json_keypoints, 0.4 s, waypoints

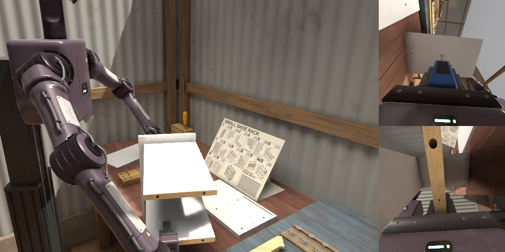R 402 -366 171, -1 100 0, 1 0 -100, 16. L 434 104 174, 2 -100 0, 0 0 100, 42. Base. Camera 371 -1055 711, 13 94 -31, 99 -14 1
{"right": {"points": [402.5, -485.9, 170.2, 401.7, -366.0, 188.7, 401.9, -365.8, 152.8]}, "left": {"points": [431.7, 223.9, 174.3, 434.3, 103.9, 205.0, 434.2, 104.0, 143.2]}, "base": [0.0, 0.0, 0.000]}

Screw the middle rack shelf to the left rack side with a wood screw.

{"right": {"points": [403.2, -481.5, 169.4, 400.4, -361.5, 179.4, 400.7, -361.5, 159.4]}, "left": {"points": [431.2, 218.4, 174.0, 433.8, 98.5, 200.4, 433.8, 98.3, 148.5]}, "base": [0.0, -0.5, 0.000]}
